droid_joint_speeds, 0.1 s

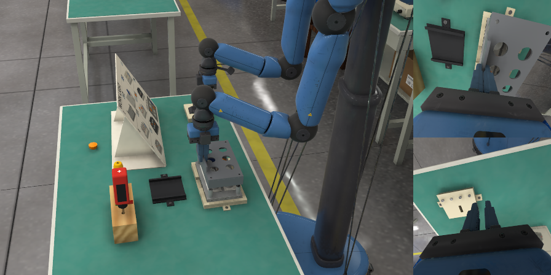R joints 2 -5 116 1 -111 -11, 393 -224 109, 0 1 -100, -16 99 1, 17. L joints -7 1 112 0 -113 106, 428 173 123, 0 0 -100, -99 -16 0, 5. Torso joints 756. Base. Camera 486 1501 1089, -4 -83 -56, -100 5 1

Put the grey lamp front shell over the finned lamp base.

[0.70, 0.14, -0.25, 0.00, 0.11, -0.70, 0.82, 0.00, 0.00, 0.00, 0.00, 0.00, 0.00, 1.00, 0.000, 0.000, 0.000, 0.00]
